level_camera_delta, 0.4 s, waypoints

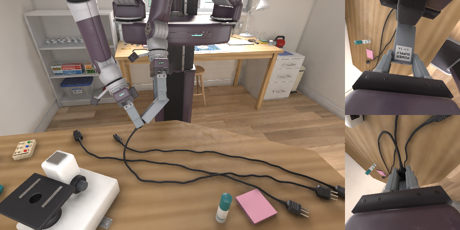R -111 387 508, 47 82 -33, -23 48 85, 21. L -39 324 574, 6 87 -48, -26 48 84, 53. Camera 496, 1 57 82, 100 -1 0

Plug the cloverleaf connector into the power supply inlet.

R491505496500501502479 L496502497500501501490
